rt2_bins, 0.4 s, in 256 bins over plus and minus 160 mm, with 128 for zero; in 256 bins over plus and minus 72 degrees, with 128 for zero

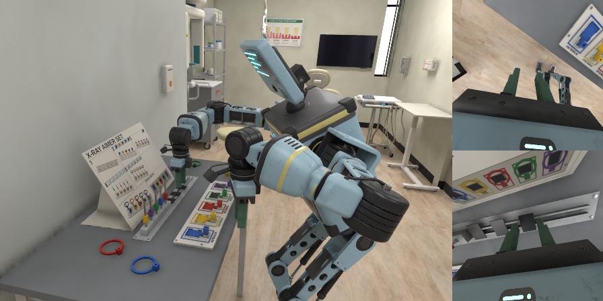R 542 -132 37, 1 0 -100, -34 -94 -1, 37. L 379 381 173, 1 0 -100, 0 -100 0, 32. Base. Camera 512 1058 605, -13 -93 -33, -99 12 3

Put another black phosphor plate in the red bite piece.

0 128 128 120 128 128 128 169 128 128 128 128 128 128 180 128 128 128
